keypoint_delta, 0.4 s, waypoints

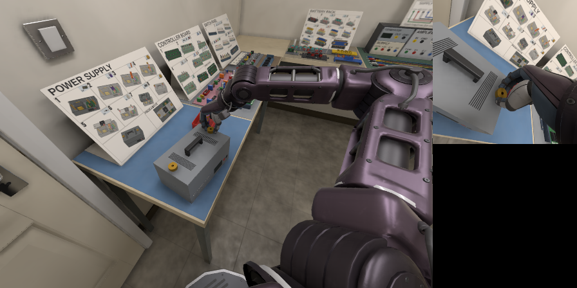R -17 352 411, 0 100 0, -81 0 59, 16, tips 13 25 104, 20 54 105, 5 53 105, -8 35 47, -18 35 43. Base. Head -31 46. Camera 482, 0 72 70, 100 0 0

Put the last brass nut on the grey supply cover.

R500499500471499498526499498t501516495i498491497m500491496r500499500l500500500 B500500500
